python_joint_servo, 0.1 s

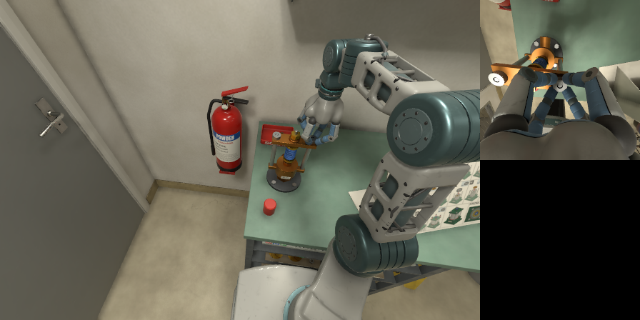R joints 29 -43 5 100 0 75 143, 539 4 1063, 0 0 -100, -63 -77 0, 20, tips 0 -20 156, 19 0 156, 0 19 157, -20 0 157. Torso joints 593. Base. Camera 16 173 1560, 62 8 -78, 13 -99 0
arm.servo_j([0.501, -0.747, 0.087, 1.742, -0.002, 1.315, 2.504])
arm.gripper.move(0.020)
arm.move_thumb(0.000, -0.020, 0.156)
arm.move_index(0.019, 0.000, 0.156)
arm.move_middle(0.000, 0.019, 0.157)
arm.move_ring(-0.020, 0.000, 0.157)
torso.move(0.593)
base.move(0.000, 0.000, 0.000)

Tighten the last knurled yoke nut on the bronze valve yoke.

arm.servo_j([0.457, -0.688, 0.068, 1.762, -0.002, 1.313, 2.808])
arm.gripper.move(0.005)
arm.move_thumb(0.000, -0.010, 0.151)
arm.move_index(0.002, 0.000, 0.146)
arm.move_middle(0.000, 0.002, 0.147)
arm.move_ring(-0.002, 0.000, 0.147)
